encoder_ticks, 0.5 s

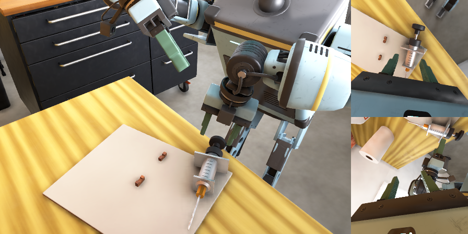R joints 141 8 -78 50 -50 84 97, 561 53 360, -4 70 -71, -70 -53 -48, 60. L joints -42 146 84 107 109 -79 94, 469 90 140, 7 -20 -98, -37 90 -21, 57. Torso joints 411. Base. Camera 947 381 648, -58 -51 -63, -66 75 -1
3649,2142,1164,2622,1484,3001,3152,60,1574,3704,3007,3266,3292,1150,3119,57,411,0,0,2048

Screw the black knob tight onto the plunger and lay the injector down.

3649,2143,1164,2622,1484,3001,3152,60,1583,3704,3010,3265,3303,1143,3119,57,411,0,0,2048
